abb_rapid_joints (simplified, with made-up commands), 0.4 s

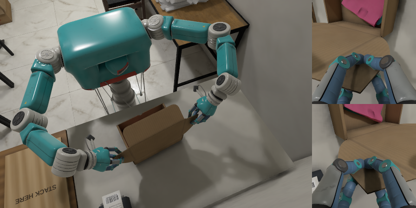R joints 85 42 -50 63 109 -84 -7, 592 -113 210, 1 62 -79, 68 57 46, 2, tips 0 -7 122, 7 0 122, 0 9 122, -9 0 122. L joints 89 66 -71 79 128 -71 -9, 563 222 205, 8 -61 -79, -77 47 -44, 1, tips 0 7 123, 7 0 123, 0 -8 123, -8 0 122. Torso joints 354. Base. Camera 811 -25 944, -46 16 -88, 39 92 -3
T_ROB_R: MoveAbsJ [84.7,41.7,-49.5,63.1,108.9,-83.8,-7.1], v10, fine, tool0;
T_ROB_R: g_MoveTo 2.1;
T_ROB_R: Set_thumb [0.0,-6.8,122.0];
T_ROB_R: Set_index [6.9,0.0,122.4];
T_ROB_R: Set_middle [0.0,8.7,121.5];
T_ROB_R: Set_ring [-8.5,0.0,122.0];
T_ROB_L: MoveAbsJ [89.0,65.6,-71.2,78.6,128.1,-71.4,-9.0], v10, fine, tool0;
T_ROB_L: g_MoveTo 1.5;
T_ROB_L: Set_thumb [0.0,6.9,122.8];
T_ROB_L: Set_index [7.0,0.0,123.2];
T_ROB_L: Set_middle [0.0,-8.0,123.2];
T_ROB_L: Set_ring [-8.2,0.0,122.1];
Set_torso [354.4];
Set_base [0.0,0.0,0.0];

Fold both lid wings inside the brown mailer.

T_ROB_R: MoveAbsJ [81.5,52.6,-53.2,90.0,97.6,-67.0,29.5], v300, fine, tool0;
T_ROB_R: g_MoveTo 0.0;
T_ROB_R: Set_thumb [0.0,7.4,112.9];
T_ROB_R: Set_index [-14.2,0.0,107.4];
T_ROB_R: Set_middle [0.0,-10.3,108.6];
T_ROB_R: Set_ring [12.5,0.0,108.0];
T_ROB_L: MoveAbsJ [93.7,76.1,-78.8,101.8,114.3,-51.6,25.7], v300, fine, tool0;
T_ROB_L: g_MoveTo 0.0;
T_ROB_L: Set_thumb [0.0,-9.3,112.0];
T_ROB_L: Set_index [-16.9,0.0,106.1];
T_ROB_L: Set_middle [0.0,17.1,105.8];
T_ROB_L: Set_ring [13.2,0.0,107.3];
Set_base [0.1,0.0,0.0];
